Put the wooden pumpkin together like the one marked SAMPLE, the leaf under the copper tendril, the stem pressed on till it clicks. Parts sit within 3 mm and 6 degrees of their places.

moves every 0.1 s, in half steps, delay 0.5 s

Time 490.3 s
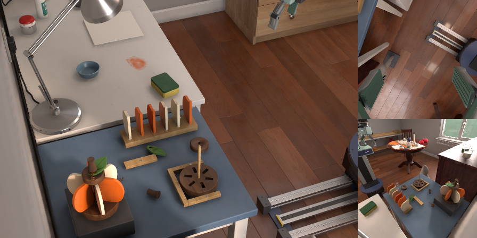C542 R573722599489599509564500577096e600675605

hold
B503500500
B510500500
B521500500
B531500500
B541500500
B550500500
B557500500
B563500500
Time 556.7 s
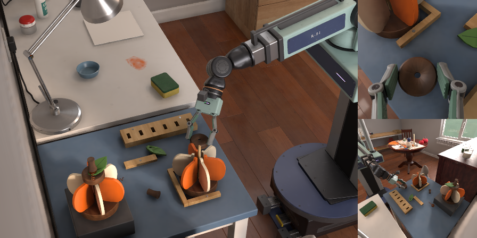C542 R512796552472567431407500538057e550755601

R497398402498506501500
R493426393500506500500
R492454391500506500500
R491486406
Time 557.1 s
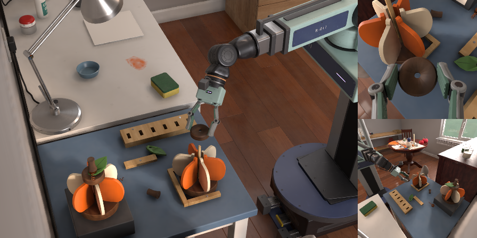C542 R512777542470567433409500541057e551740594

R494506431497504500500
R495514462
R497510482
R498504494500500500500
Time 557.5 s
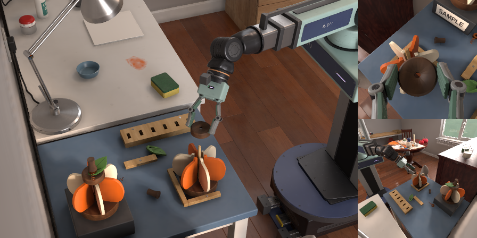C542 R511761524467567434410500544057e550725577

hold
hold
R500504500
R501508502501500502500
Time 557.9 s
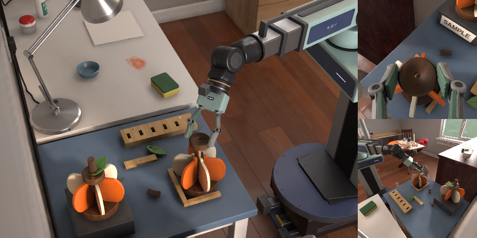C542 R511762516466567434411500546057e549726569

R501512502
R500516500
R500524500
R500534500
R500542500
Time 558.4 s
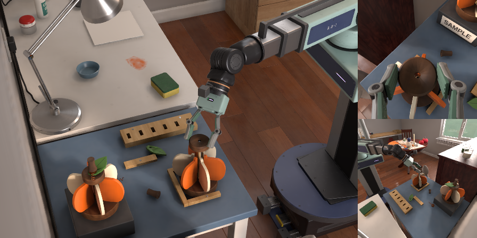C542 R510763515466567434411500546057e549726569

R500544500
R500538500
R500530500
R500520500
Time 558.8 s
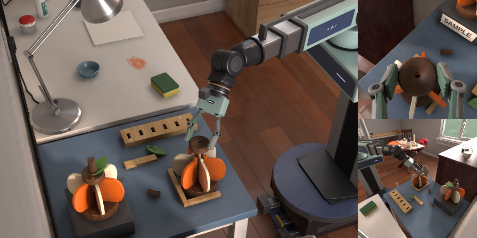C542 R510766515466567434411499546057e549729568

R500514500
R500510500
hold
hold
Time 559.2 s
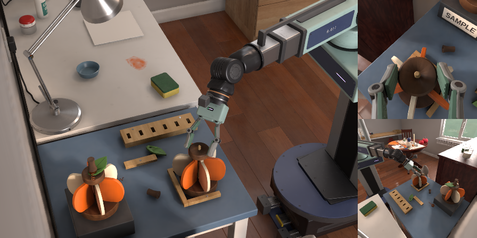C542 R510772515466567434411499546057e549734568

hold
hold
R500502500500500500517
hold
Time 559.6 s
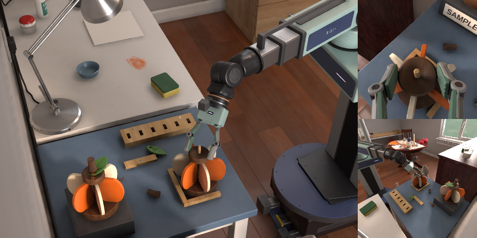C542 R510774515466567434411499546057e549736568

hold
hold
hold
hold
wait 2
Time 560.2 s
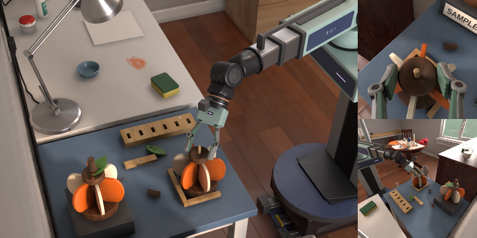C542 R510775515466567434411500546063e549736569

R500488500
R501478502
R500470507
R498470518503500498500
R491476543507502495500
R480484570510506493500
R460502593513508491500
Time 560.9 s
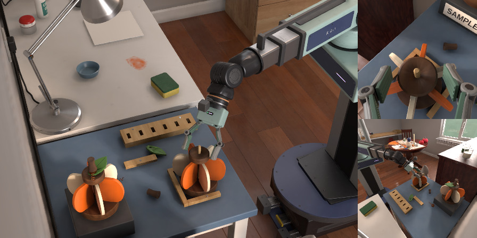C542 R510774515466567434411500546074e549736569

R443518603514508492506
R427534602514508492500
R417548594511508492500
R413558585511508492500
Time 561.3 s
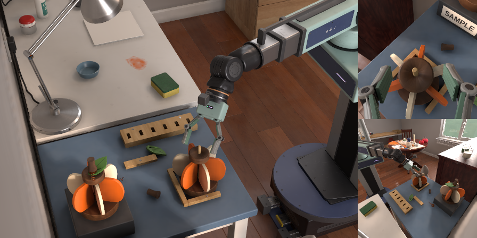C542 R510770518466568435411500546074e549732570

R409568573511508492500
R412576556511508492500
R420580539511506492500
R436572520510504493500
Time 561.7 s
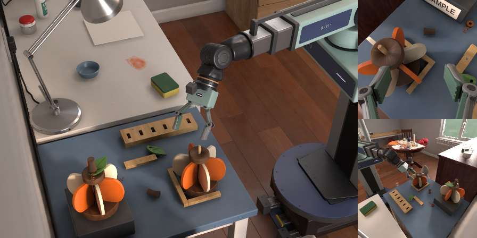C542 R503771533467574441413500550080e543730580

R457554505
R477532499
R491516497502500499500
hold
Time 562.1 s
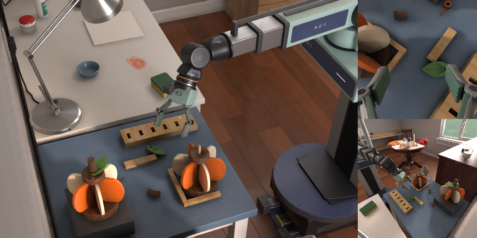C542 R487783546468579448416501554080e526739587

hold
hold
hold
R499510498
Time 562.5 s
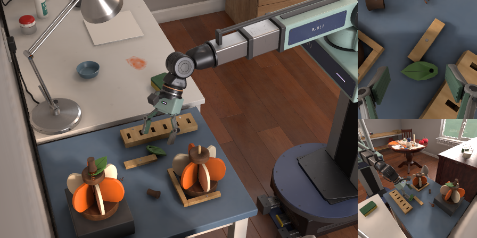C542 R480791547470582451416501554080e520743586

R498522497
R497538495
R495546493
R497546492
R498540494
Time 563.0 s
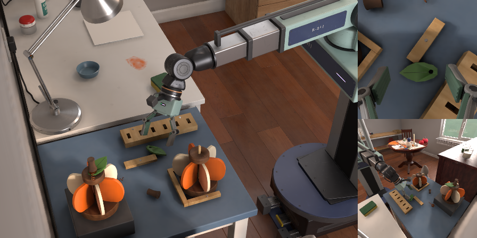C542 R480792547470582451416502554080e519744585

R498528497
hold
hold
R500502500
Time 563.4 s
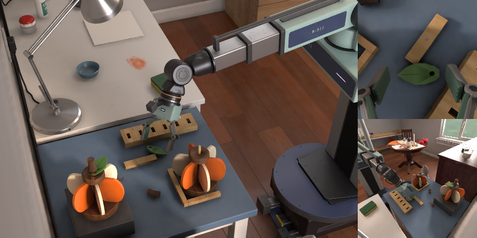C542 R479798546470582451416502554080e519748585

R500500500500500500460
R500500500500500500460
R500500500500500500460
R500500500500500500460
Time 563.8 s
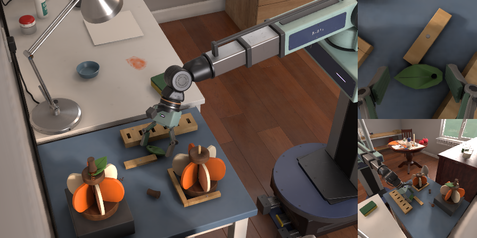C542 R479802545470582451416502554080e518752584

R500500500500500500490
R500500500500500500490
R500500500500500500490
hold
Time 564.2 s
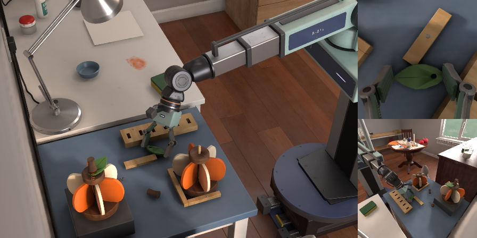C542 R479802545470582451416502554071e518752584

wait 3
R500488500
R500478500
R502472499502494499500
R502474496503488498500
R506472491505474497500
R511468488505464497500
R519460482508456497500
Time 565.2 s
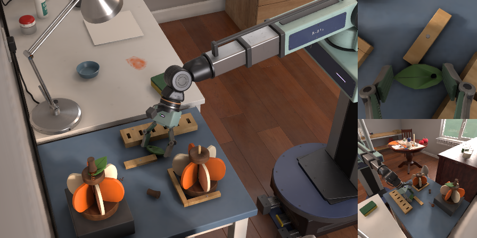C542 R479801545470582451416502554071e518752584

R525454480508452497500
R528450478510450498500
R530448477510450498500
R532446475510450498500
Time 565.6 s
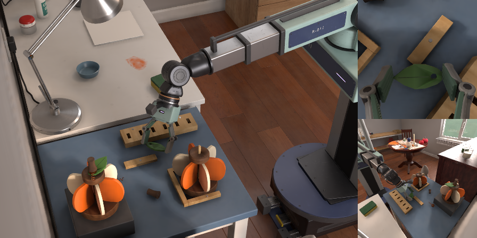C542 R479797545475583450412501548071e517748584

R533444474510450498500
R535444473509448499500
R536444475510448500500
R536444475510448500500
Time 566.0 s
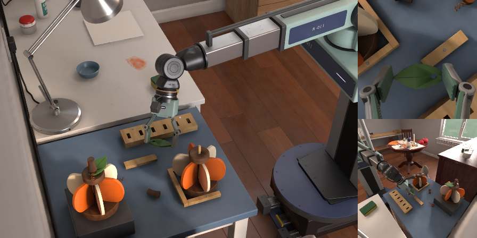C542 R483790542489586450403501523071e513741582

R536446475511450502500
R538448474509450503500
R539452473509450503500
R541454471508450504500
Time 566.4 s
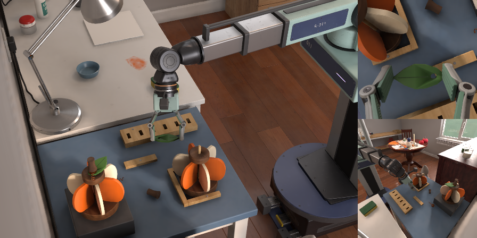C542 R489780537504589454400501492071e509730575

R541458471508450504500
R543464467508450504500
R544468469508450504500
R548476467508450504500
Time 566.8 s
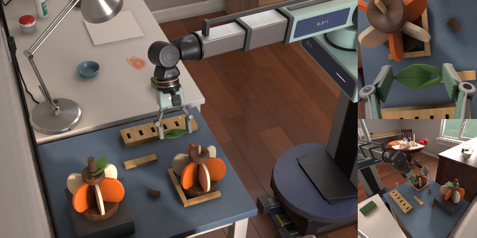C542 R494772534513591461405500468071e508724569

R549482466506450505500
R552492463505450507500
R552500463503452505500
R546508468502460503500
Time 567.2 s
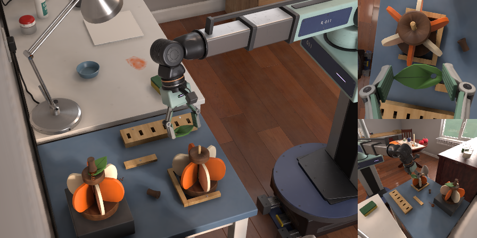C542 R501766529520593470417500444071e510717561

R534510476501470502500
R521508485
R510504493501492502500
hold
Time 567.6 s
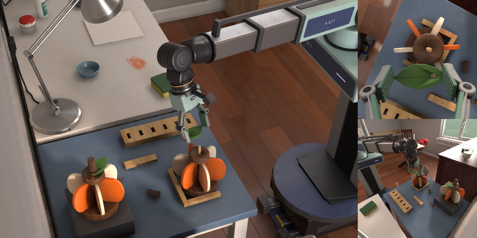C542 R509763524524595480436500423071e514713551

hold
hold
R500502500498500501500
R500506500
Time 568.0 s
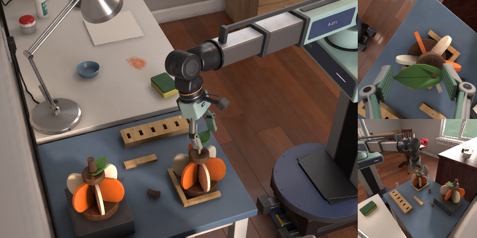C542 R515765520526595485449500414071e519714544

R500510500
R500514500
R500522500
R500528500
R500532500
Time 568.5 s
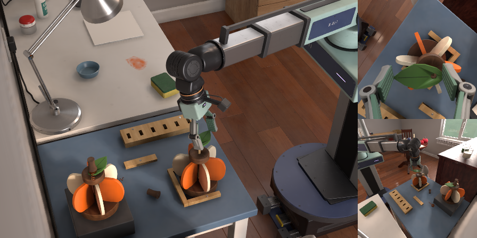C542 R515765520525595485450500414071e519714544

R500530500
R500524500
R500518500
hold
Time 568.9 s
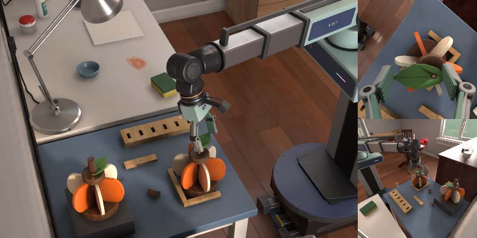C542 R515767520525595484450499414071e520715544

hold
hold
R500502500500500500515
hold
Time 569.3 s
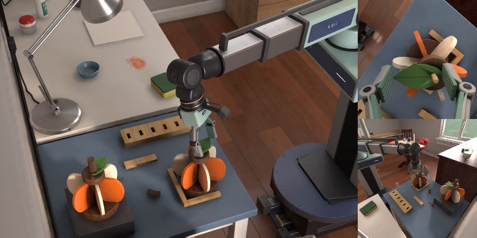C542 R515772520525595484450499414071e520720544

hold
hold
hold
hold
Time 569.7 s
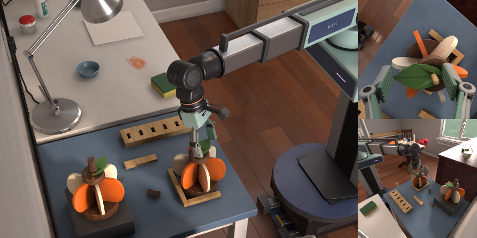C542 R515772520525595484450499414071e520721544

R500488500
R500478500500498500500
R490476500501496502500
R476484500502492503500
R450500498504482509500
R426512498508472514500
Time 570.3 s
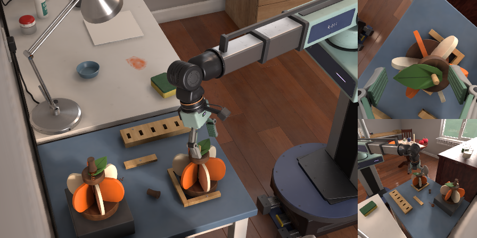C542 R515773520525595484450499414086e520721545

R408524498508464519500
R400530497509458520500
R398536498509456523500
R400538499507456524460
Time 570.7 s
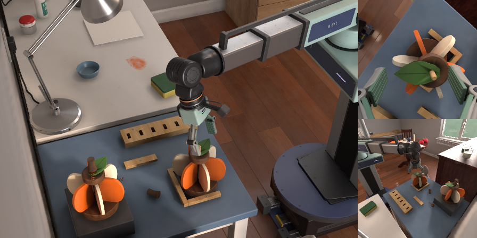C542 R514770520525596485451499413086e519718544

R400540499506456525460
R401538498504456527460
R403538497502456528460
R404540499501456526460
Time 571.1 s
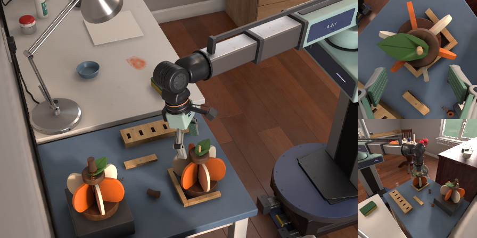C542 R501772519518598492467499406086e510719539

R406540498500456524481
R406540498498456526500
R406540498496456525500
R411538499494460523500
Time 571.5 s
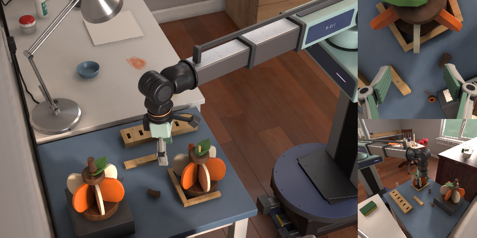C542 R485778519506600499491499400065e501723535

R428532499495466521500
R447522498496476515500
R470512499
R486506500499494506500
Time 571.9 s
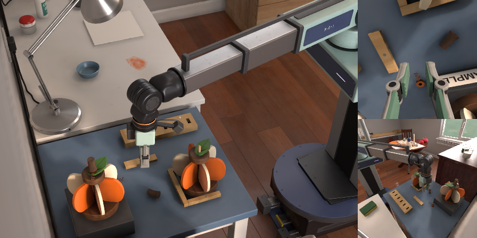C542 R470785518493600499515500401024e494729534

hold
hold
hold
hold
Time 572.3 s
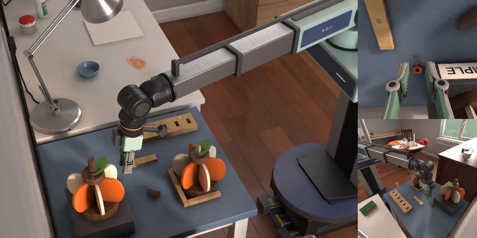C542 R457790518482598493536500407024e487735536

R497512500
R497526500
R496542498
R496550498
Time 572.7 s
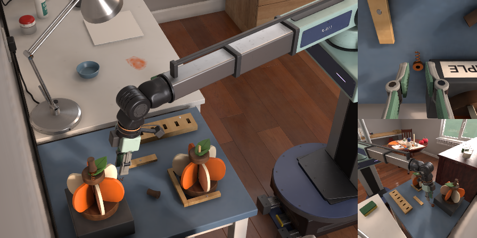C542 R456791518480598492537500407024e487735537

R496550498
R497544500
R498530501
hold
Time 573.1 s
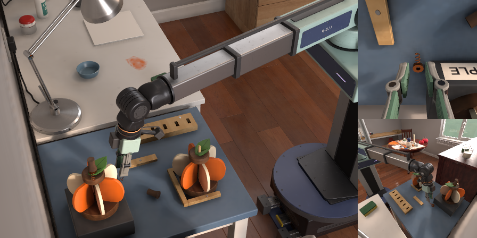C542 R455793518480598492537500407024e487737536

R500504500
hold
R500500500500500500476
R500500500
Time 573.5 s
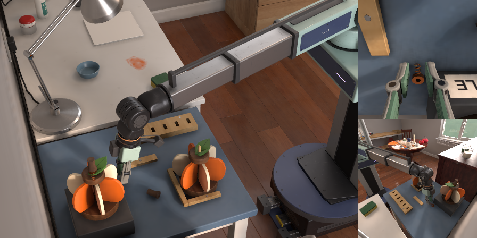C542 R455801518480598492537500407024e487743536

hold
hold
hold
hold
hold
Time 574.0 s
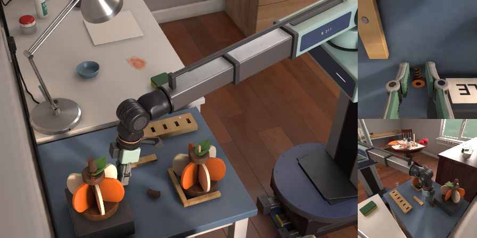C542 R455802518480598492537500407024e487745536

hold
R500486500
R502474499500502500500
R507468500499510498500
R513468501500520497500
R520468501500532497500
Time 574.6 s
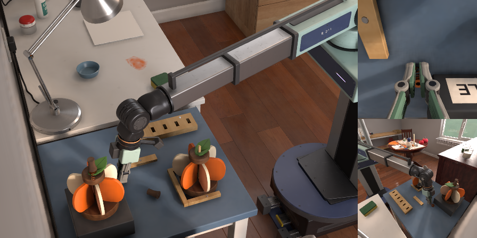C542 R455802518480598492537500407006e487745536

R527464501502540499500
R532462500502546499500
R535460498500550500500
R538460498499550498500
